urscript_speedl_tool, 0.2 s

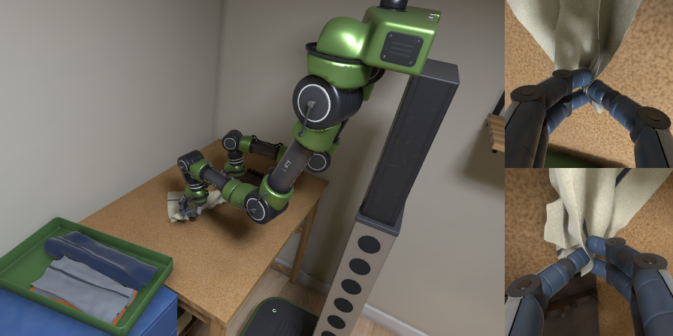R -16 863 1219, -33 93 18, -81 -37 46, 0, tips 0 -7 146, 12 6 147, -12 5 147. L -145 868 1023, -30 94 17, 82 35 -45, 0, tips 0 8 146, 12 -5 147, -12 -6 148. Base. Camera 939, 7 52 85, 99 -13 0

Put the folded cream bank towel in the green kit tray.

speedl(in_tool([0.000, 0.008, -0.013, -0.04, -0.01, -0.01]), a=5) # right
rq_move(255) # right
set_thumb([0.000, 0.000, 0.000]) # right
set_index([0.000, 0.000, 0.000]) # right
set_middle([0.000, 0.000, 0.000]) # right
speedl(in_tool([0.000, -0.007, -0.012, 0.04, -0.01, 0.00]), a=5) # left
rq_move(255) # left
set_thumb([0.000, 0.000, 0.000]) # left
set_index([0.000, 0.000, 0.000]) # left
set_middle([0.000, 0.000, 0.000]) # left
set_base([0.000, 0.000, 0.00])
